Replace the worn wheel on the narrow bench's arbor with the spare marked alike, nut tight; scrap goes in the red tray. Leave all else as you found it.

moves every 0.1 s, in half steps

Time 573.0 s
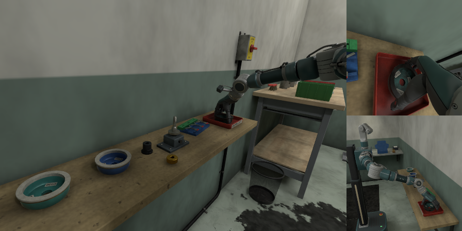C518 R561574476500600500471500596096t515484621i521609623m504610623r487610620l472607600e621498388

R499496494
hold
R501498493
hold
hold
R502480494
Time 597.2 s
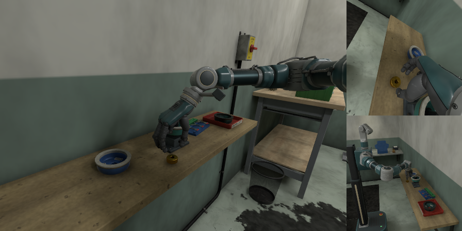C518 R496566373500600500411500455046t514516624i524577625m506578625r490541566l479539560e600510394

R498538496
R498540496
R501534496e482512501
R502528497t501504500i500497500m500498500
R501518496t501509500i500492500m500492500
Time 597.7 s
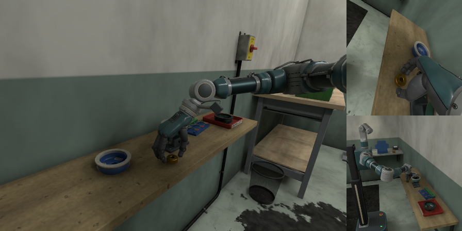C518 R496575374500600500411500455042t515519624i524576625m506576625r490541566l479539560e599512394

R501510496t500512500i500488500m500489500
R501504496t500511500i500488500m500488500
Rt500499500i500501500m500501500
Rt501504499i499500499m500503499r500500498l500500499
Rt502509497i499498498m500501498r500500497l501500497
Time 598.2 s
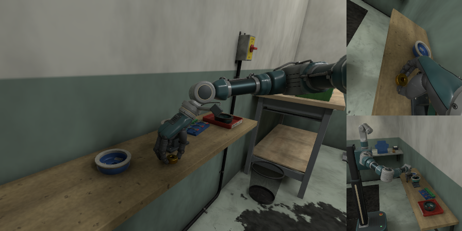C518 R496575373500600500411500455030t515525624i524570625m506570625r490541565l478539559e599513394

Ri499496499m500498499
Rt501509498i499492499m500495499r500500497l501501497
Rr499500497
R501498496l500500498
R501484496t501510498r500500497l500500498
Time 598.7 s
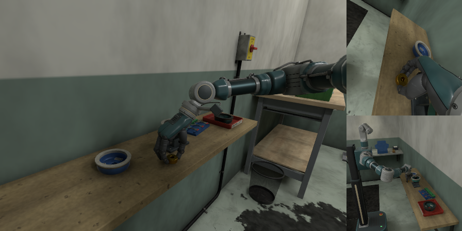C518 R496575373500600500411500455028t515525624i524569626m506568624r490540561l479540555e599513394

R500466497500498500500l500500498
R500442497500494500500
R500420497500492500500r500501497l500501498
R500408497500490500500
R499404504500488500500e479472507
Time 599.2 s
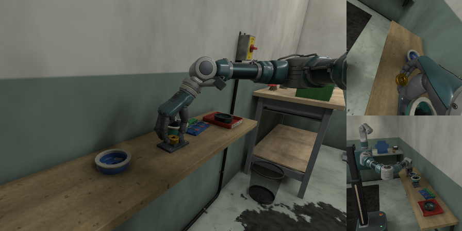C518 R496556374500600500414500448028t515525624i524569626m506568624r490541557l478541552e599508394

R499410524500486500500e472474506
R498422547500484500500t502510498r499501499l500501499e465482505
R498450570498486499500e462490506
R499478586498488499500
R500494590500488500500
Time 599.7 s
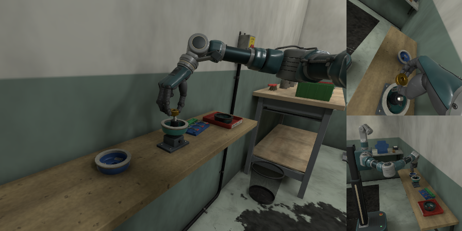C518 R495541392500600500422500438028t516525624i524569626m506568624r490542556l478542551e596502395

R499502578500488500500
R500516548500492500500
R501522521502494501500
R501516506
hold
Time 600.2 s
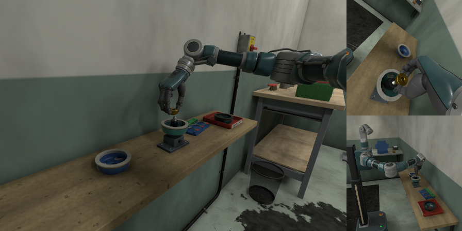C518 R495545402499600500426499433028t516525624i524569626m506568624r490542556l478542551e591504395

R501500496
hold
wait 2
R508502496t501512497i499492498r500501500
R514504496501500498500m500496499
R511504496t501513497i499491498m500495499
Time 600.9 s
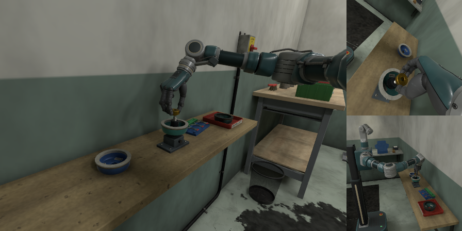C518 R496545402500600500426500433027t515526624i524569626m506567624r490543556l478542551e593505395

R505506497
R501508496500490500500
R501506496500476500500
R501504496498468499500
R501504496498464499500
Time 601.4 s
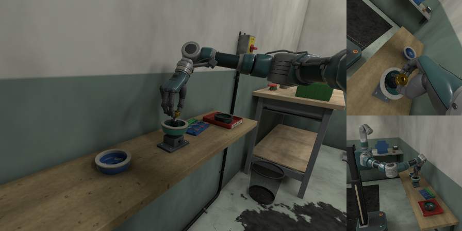C518 R497547403500600500439500421027t515526624i524569626m506567625r490543556l478542551e589506396

R499504494500462500500
R501502493500462500500
R502500494500462500500
R501500496500462500500
R501502496500464500500e431494494
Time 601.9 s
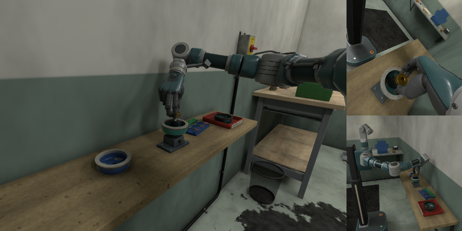C518 R496548402500600500471500404027t515526624i524569626m506567625r490543556l478542551e579507395

R501504496498466499500
R501504496500474500500
R502506494500482500500
R502504494
hold
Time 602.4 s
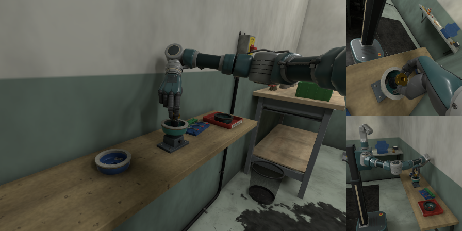C518 R496549402500600500489500401027t515526624i524569626m506567625r490543556l478542551e573506395

hold
hold
R502502497500498500500
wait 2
R502502497503510500500
R502502497503524500500
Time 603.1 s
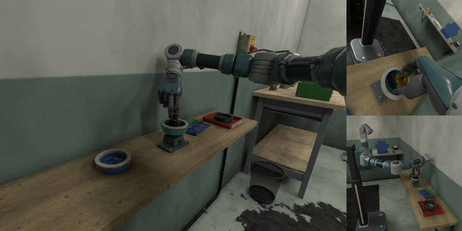C518 R496549402500600500487500401027t515526624i524569626m506567625r490543556l478542551e573506395

R502504497500544500500
R501504498500566500500
R503504500503588500500e560506502
R503506500504604501500
R503506500504608501500
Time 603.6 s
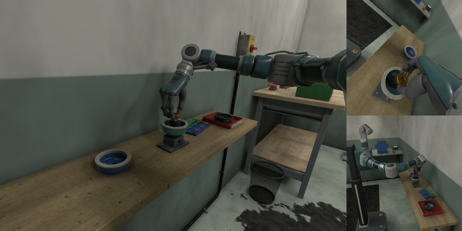C518 R497549402501600500428501431027t515526624i524569626m506567625r490543556l478542551e592506395

R503506500502604501500e559490493
R503506500502596501500
R503506500503588500500
R503506500503584500500
R503506500503584500500
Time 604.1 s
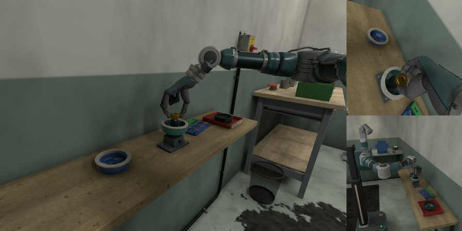C518 R497549402500600500401500510027t515526624i525569626m506567625r490543556l478542551e606503393

R503506500503584500500
R501504498503588500500
R501504498503594500500
R500502497504600501500
R500502497504608501500
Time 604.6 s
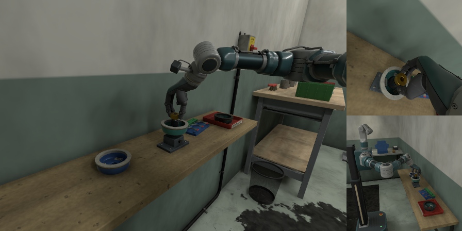C518 R498549402500600499441501581026t514525624i524568626m506565624r490543556l478542551e598503395

R498500496503612500500t504514497m500498499e384502508
R498500496504612498500
R498500496504612498500t507514497i498493498
R498500496503612500500
R498500496503606500500
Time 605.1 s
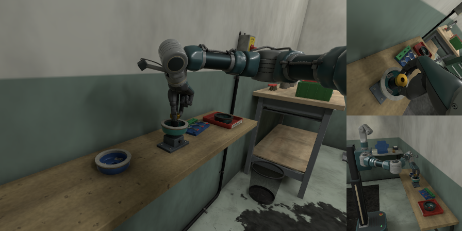C518 R498550402500600499540501592026t512524624i523567625m506565624r490543556l478542551e572503395

R497498498504594498500e409404474
R498496499504576498500t506509499i499495499m500499500e427424473
R500496500504552501500t501502500i500499500m500499500e448464479
R500498500502526501500t500499500i500501500m500500499e461482485
R500498500500502500500t500499500m500501500e474480487
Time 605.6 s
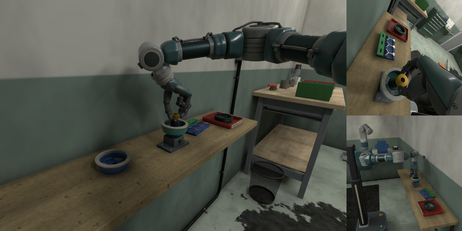C518 R498550401500600500584500554029t511523624i523568626m506566624r490543556l478542551e559486390

R498498499500480500500t501498500i500502500m500502500
R500498497500452500500t502498500i500503500m500502500
R502500497500430500500i500503500m500502500
R502500497500410500500e541494510
R501500496500396500500i500502500m500502500r500500501l500500501
